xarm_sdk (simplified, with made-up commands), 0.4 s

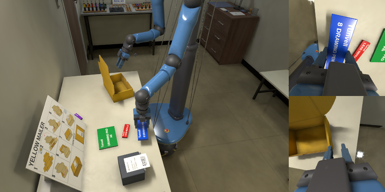R 410 -150 126, 48 0 -87, 0 -100 0, 30. L 497 426 57, 0 0 -100, 92 -38 0, 58. Base. Camera 841 1096 929, -36 -67 -65, -89 46 2
right.set_servo_cartesian([410.1, -149.6, 126.0, -180.0, -29.0, 0.0])
right.set_gripper_position(269)
left.set_servo_cartesian([497.1, 426.3, 57.1, -179.9, 0.1, 67.7])
left.set_gripper_position(522)
base.move(0.0, 0.0, 0.0)

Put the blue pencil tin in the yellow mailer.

right.set_servo_cartesian([410.3, -149.4, 126.0, -180.0, -29.0, 0.0])
left.set_servo_cartesian([497.8, 425.0, 65.7, -180.0, 0.0, 67.7])
left.set_gripper_position(496)
